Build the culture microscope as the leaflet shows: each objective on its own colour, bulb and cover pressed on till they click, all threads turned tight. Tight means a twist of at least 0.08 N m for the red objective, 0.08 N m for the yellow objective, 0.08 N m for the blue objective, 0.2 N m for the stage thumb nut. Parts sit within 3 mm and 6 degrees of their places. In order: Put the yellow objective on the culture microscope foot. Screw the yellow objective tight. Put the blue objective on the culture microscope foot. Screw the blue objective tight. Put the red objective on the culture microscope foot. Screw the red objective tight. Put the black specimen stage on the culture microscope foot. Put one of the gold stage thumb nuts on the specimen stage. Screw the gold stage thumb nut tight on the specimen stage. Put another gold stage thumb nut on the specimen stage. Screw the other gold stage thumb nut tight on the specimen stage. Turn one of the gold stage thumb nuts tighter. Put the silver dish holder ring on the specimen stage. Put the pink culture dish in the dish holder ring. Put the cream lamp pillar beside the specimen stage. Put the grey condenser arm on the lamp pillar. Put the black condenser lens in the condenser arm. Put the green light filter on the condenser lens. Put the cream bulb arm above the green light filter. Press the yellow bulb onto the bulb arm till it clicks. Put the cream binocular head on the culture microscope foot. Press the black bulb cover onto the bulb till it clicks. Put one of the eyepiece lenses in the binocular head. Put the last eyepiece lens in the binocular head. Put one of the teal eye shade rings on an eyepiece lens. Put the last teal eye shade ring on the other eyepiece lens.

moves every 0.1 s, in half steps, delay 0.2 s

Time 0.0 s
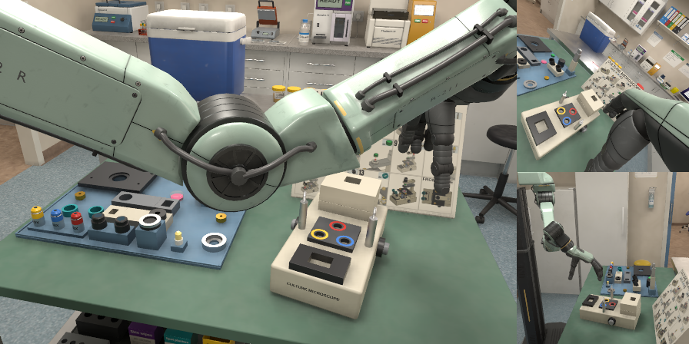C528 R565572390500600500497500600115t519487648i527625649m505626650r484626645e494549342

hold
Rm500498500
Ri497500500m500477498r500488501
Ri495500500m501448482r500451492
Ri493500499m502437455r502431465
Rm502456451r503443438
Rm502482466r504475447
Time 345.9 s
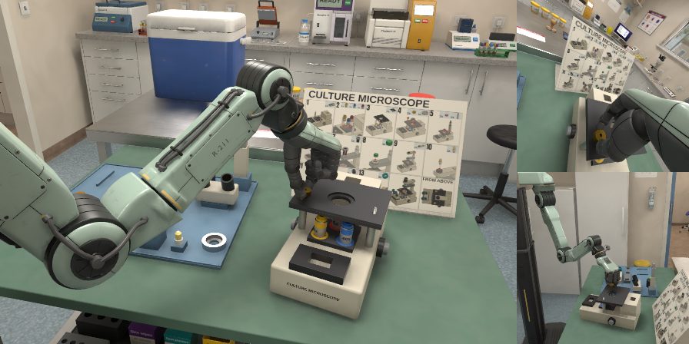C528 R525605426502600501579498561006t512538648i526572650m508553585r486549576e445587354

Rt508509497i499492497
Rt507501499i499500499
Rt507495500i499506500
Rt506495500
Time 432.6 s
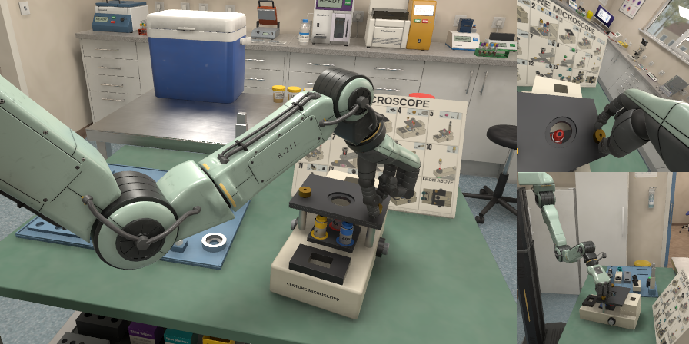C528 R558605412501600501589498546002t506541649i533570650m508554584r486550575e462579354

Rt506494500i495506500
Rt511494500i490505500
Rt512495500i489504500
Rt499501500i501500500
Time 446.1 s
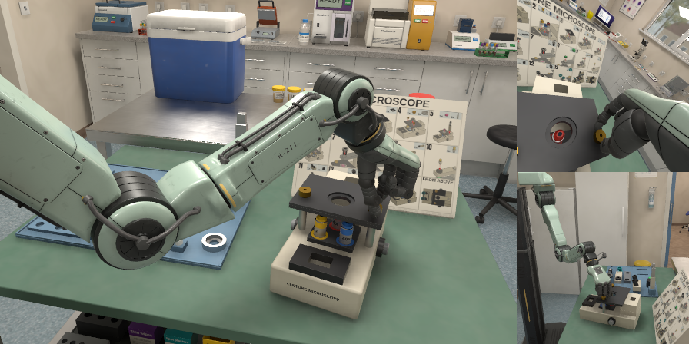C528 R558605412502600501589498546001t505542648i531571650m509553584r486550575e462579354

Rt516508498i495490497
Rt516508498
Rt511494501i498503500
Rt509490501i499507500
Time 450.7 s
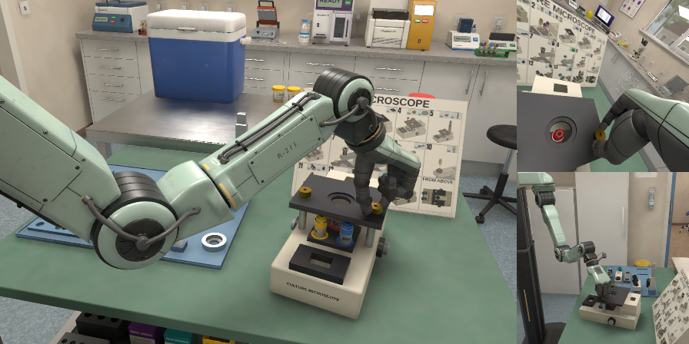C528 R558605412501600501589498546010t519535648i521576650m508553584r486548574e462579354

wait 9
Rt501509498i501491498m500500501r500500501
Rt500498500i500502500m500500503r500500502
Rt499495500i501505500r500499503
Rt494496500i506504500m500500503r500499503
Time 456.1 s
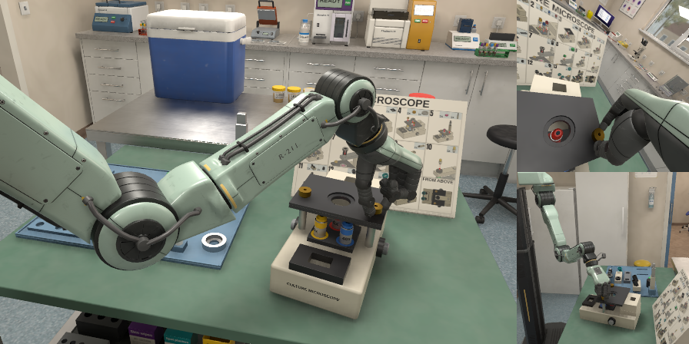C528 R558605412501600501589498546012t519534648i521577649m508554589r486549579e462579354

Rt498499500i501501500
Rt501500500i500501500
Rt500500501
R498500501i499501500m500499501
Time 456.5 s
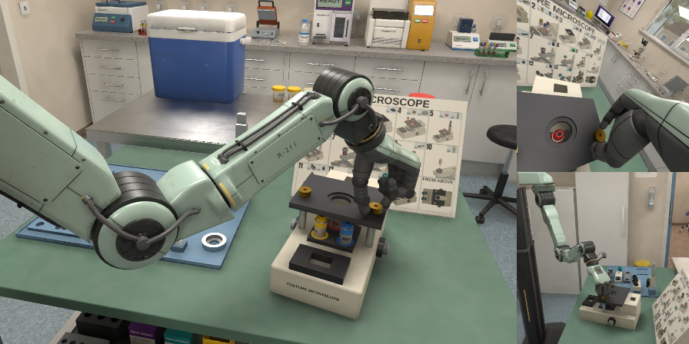C528 R558605412501600501589498546017t520530648i521580650m508554589r486549579e462579354

hold
hold
R500502500
R500502500498500501500t499504500i500498500
R500502500t499506500i500496501
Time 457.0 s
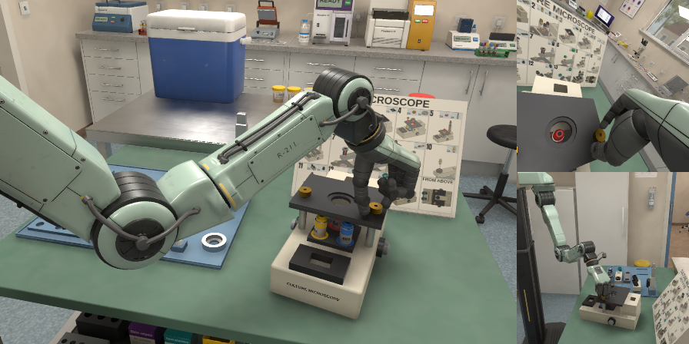C528 R558605412501600501589498545018t520530649i520581650m508553590r486549579e462579354

R500502500499500503500t499506499i500496500
Rt500505500i500495500
Rt501500500i501493500
R500500500
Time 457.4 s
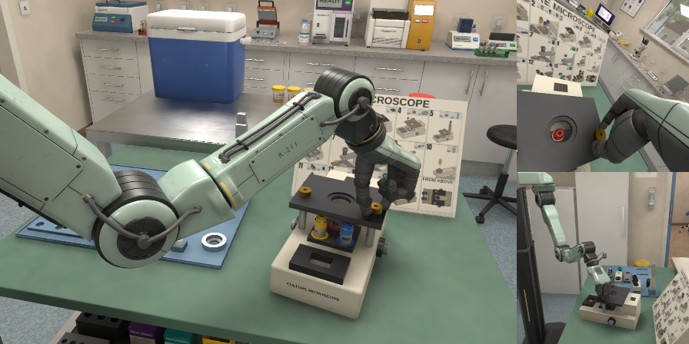C528 R558605412500600500589500545011t519535649i520578651m508553590r486549579e463578354

Rt501510497i502491497m500500499
Rt502522493i503481492m500499496r500500497
Rt503532488i505472487
Rm500500496r500500496
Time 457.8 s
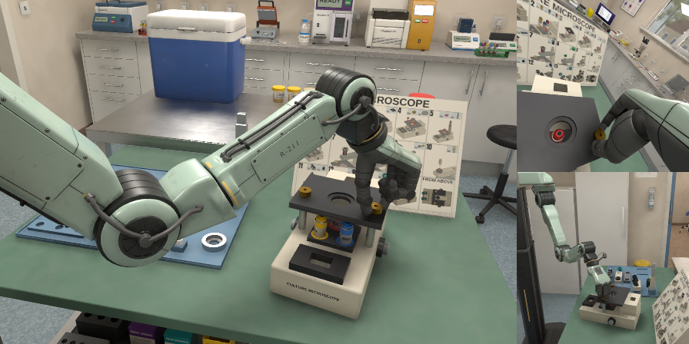C528 R558605412500600500589500545009t520535649i521575651m508553590r486549579e463578354

Ri505472489m500500496r500500497
Rm500500496r500500497
Rm500500496r500501497
hold
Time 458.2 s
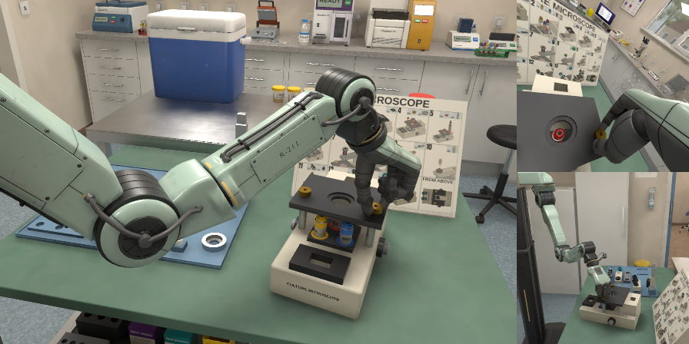C528 R558605412500600500589500545007t519537648i521574650m508552584r486549575e463578354

Rt504529489m500500496r500501497
R500500500500504500500
R500500500500508500500m500501497r500501497
R500498500500512500500
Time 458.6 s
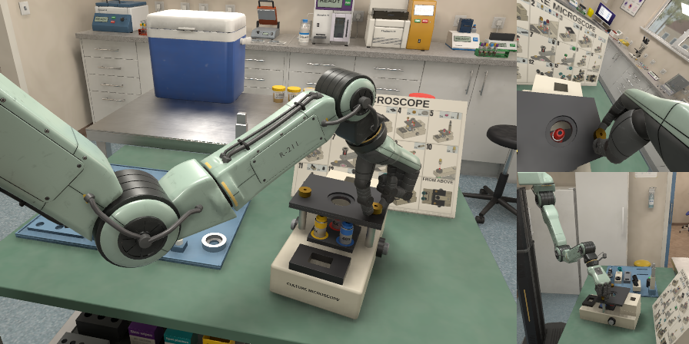C528 R558605412500600500589500545007t519538648i521574650m508552580r486550571e463578354

R500498500500514500500
R500500500500514500500m500501499r500501499
R500500500499514498500
R500498500497514499500
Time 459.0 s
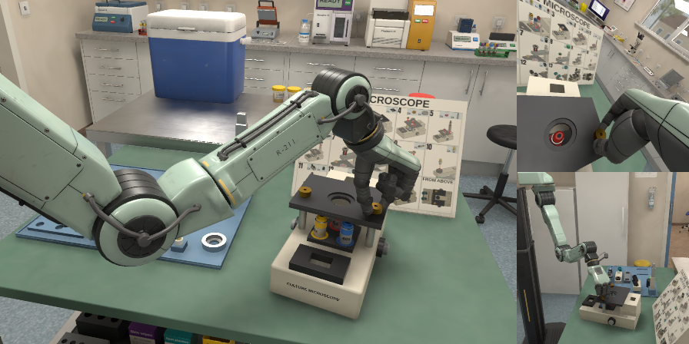C528 R558605412500600501592500538007t518538648i521574650m508553577r486551568e462578355

R500498500498514501500
R500500500500514500500t508529489
R501500497500514500500
R501498497500512500500
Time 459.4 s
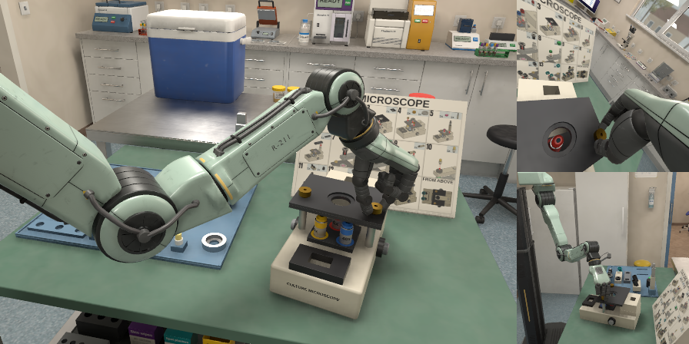C528 R557605412500600500596500528007t516538648i522574650m508554576r486552568e461578356

R501498497500510500500
R499500498500508500500t511529490i504473489
R499498498500506500500
R500498500500498500500
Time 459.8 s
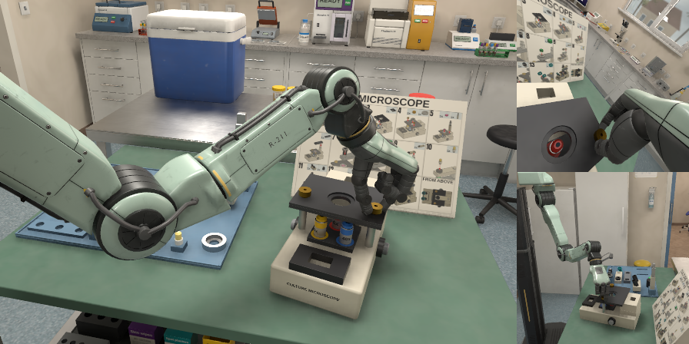C528 R557605412501600500598499520007t515538648i522574650m508554576r486552568e461578357

hold
Rt511529489i500472488
hold
R499500503
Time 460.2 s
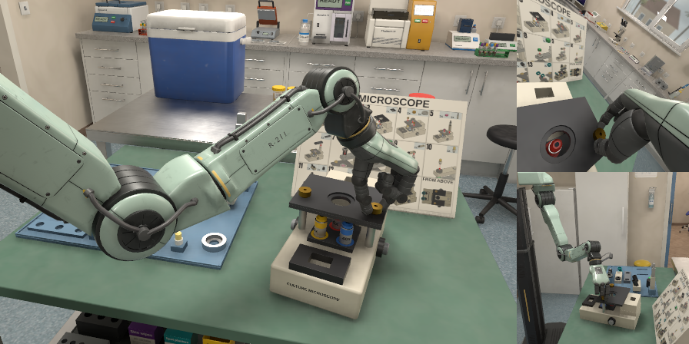C528 R558605412501600500598499520007t517538648i526574650m508554576r486552568e461578357

R500500500t510530489i496472487
R499500503
Rt511530488
Rt514530488i501473488
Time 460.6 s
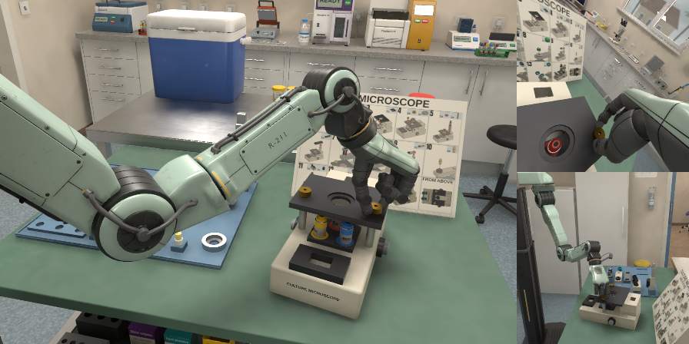C528 R558605411501600500598499520007t519538648i529573650m508554576r486552568e461578357

hold
R501500497
hold
Rt514530488i499472487
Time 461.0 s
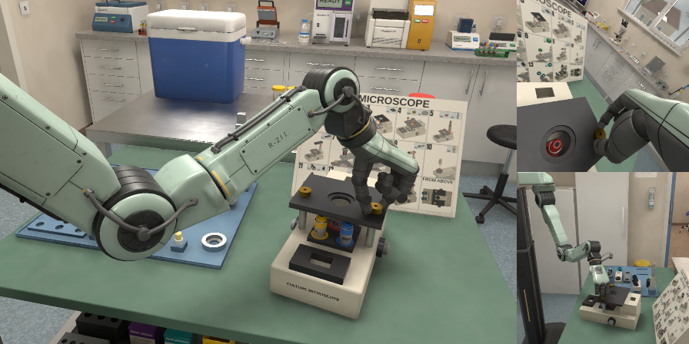C528 R558605412501600500598499520007t518538648i527573650m508554576r486552568e461578357

Rt509520494i498478492
R500500500t503505499i501495499
Rt501500500i504500500
Ri502500500
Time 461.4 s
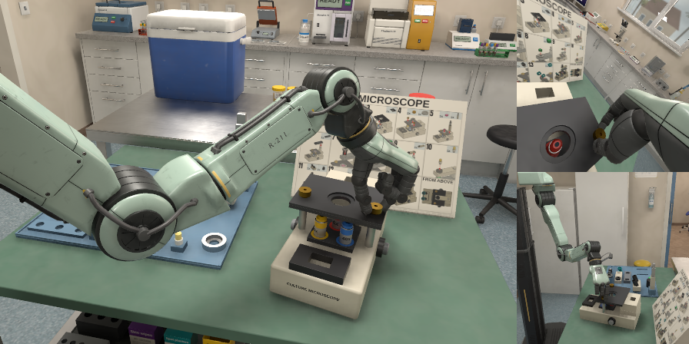C528 R558605412501600500598499521008t518537648i523574650m508554576r486552568e461578357

Rt500500499i501500500
Ri501500500
Rt501497500i501503500
Rt502493500i499509499m500499505r500498504
Rt501492500i495511499m500500507r500499506
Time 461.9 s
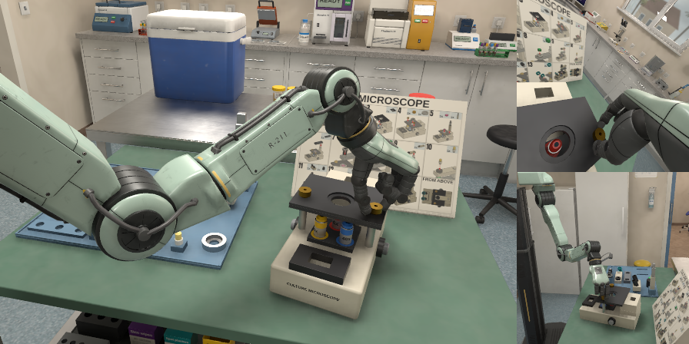C528 R558605412501600500598499520011t518535648i527576651m508554576r486552568e461578357

Rt500496501i493507500m500500507r500499506
R500494500i495501500m499500507r500499506
R499476503i497498500m499499506r500498505
R492462506500498500500r500499504
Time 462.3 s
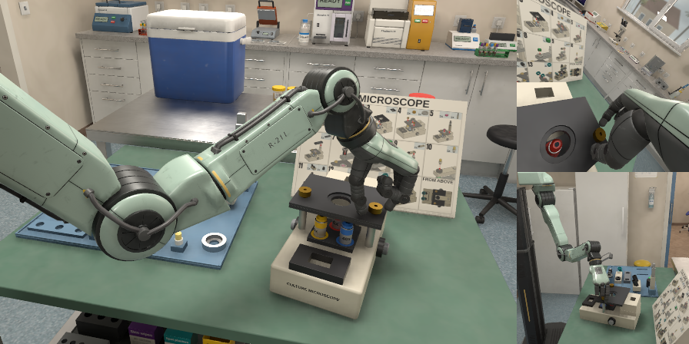C528 R558605412501600500598499520023t519528648i523586650m508554583r486550573e461578357

R472460515500490500500
R449468523500480500500m500500501
R426482532500472500500m500500501r500500501
R413496537498466501500
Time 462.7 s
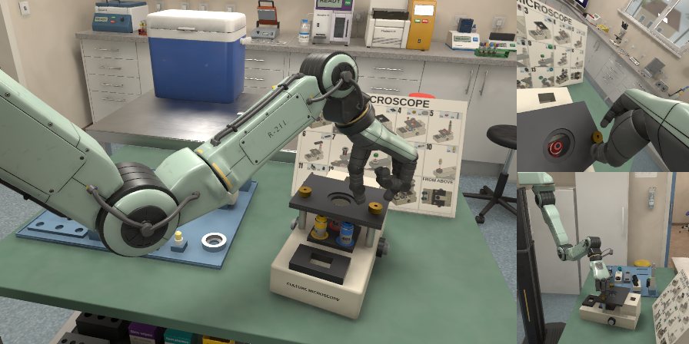C528 R555599413501600501597499523021t519528649i520585650m508553588r486549579e461577358

R410500539499464503500
R416502538501466502500
R429508533501472502500
R447514524499480503500
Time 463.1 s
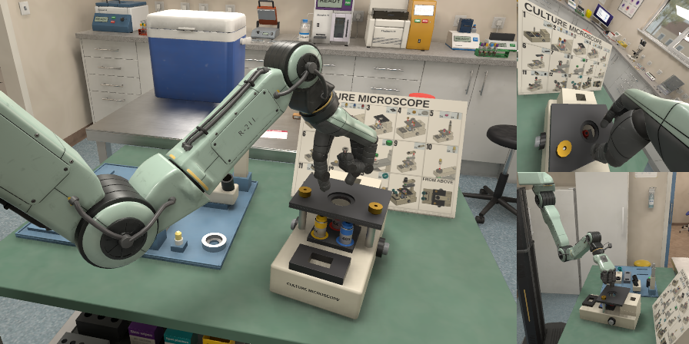C528 R537596421501600500589499545021t519528649i520585650m508552589r486549580e453582357

R469524514499488503500
R488532507501494502500
R496532502
R500524500
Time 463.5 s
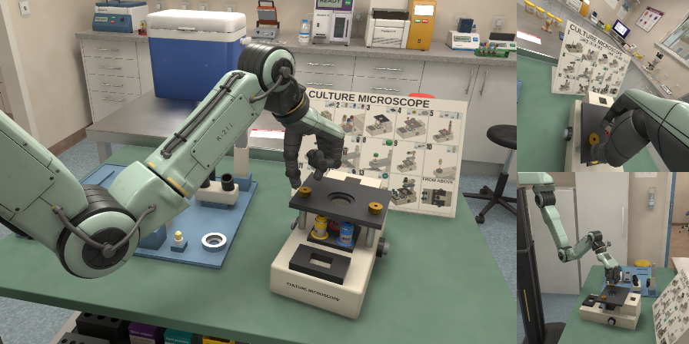C528 R525600426500600500581500559021t519528649i520585650m508552589r486549580e447586356

R500512500
hold
hold
hold
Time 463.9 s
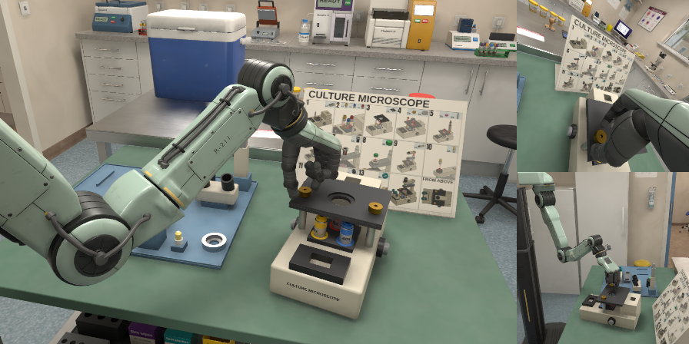C528 R525605427500600500580500560021t519528649i520585650m508552589r486549580e446587355

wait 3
R502500495t501503499i500498500
R503500492t501505499
Rt501513497i501489498m500500498r500500498
Rt500501500i500498500m500500501r500499500
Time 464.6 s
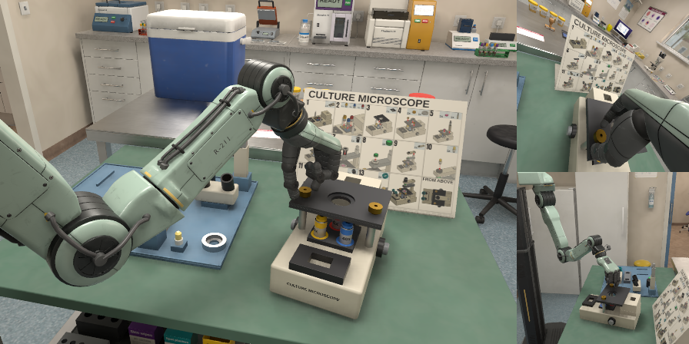C528 R525605426500600500580500560019t519530649i520584650m508552589r486549580e446587355

Rt500506499i501492499m500500499r500500499
Rt499495501i499503501m500500502r500500501
hold
Rt500495501
Rt500498500
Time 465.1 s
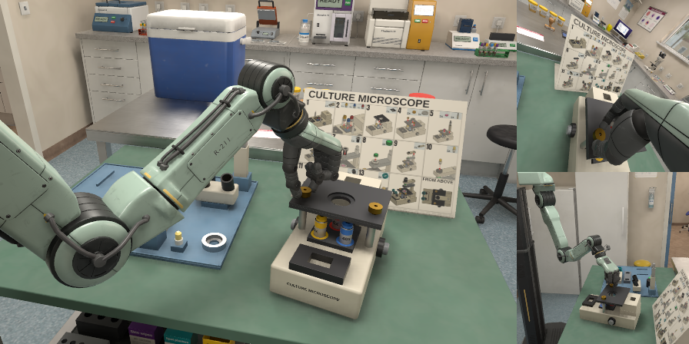C528 R525605426500600500580500560011t520535648i521578650m508552588r486549579e446587354

R502500499t501500500
Rt500501500
hold
hold
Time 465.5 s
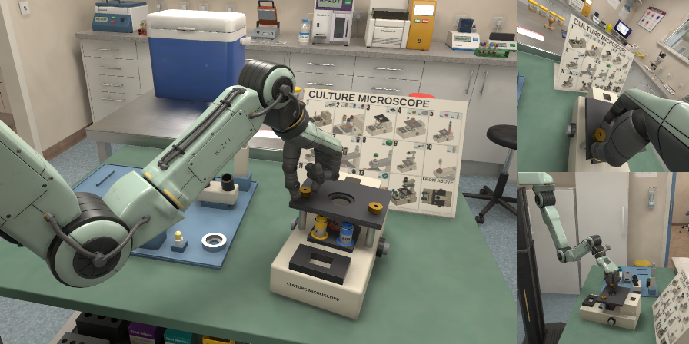C528 R526605426500600500580500560017t520531649i520581650m508552590r486549580e446587354

Rt500503500i501496500
Rt500505500i501494500
Rt500505500
Rt500504500i500494500
Rt500503499i500496499m500500499
Rt501508497i501491497m500500497r500500497
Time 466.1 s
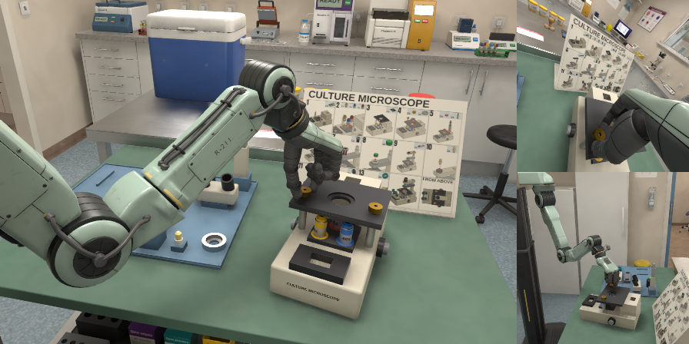C528 R526605426500600501580500560011t520535649i521577651m508552590r486549580e446587354

Rt501514496i502486495m500499496r500500496
Rt501515496i502486495m500500496
Ri502486496m500500496r500500497
Rt501512497i502488497m500500496r500500497
Rt501507498i501493498m500500496r500500497
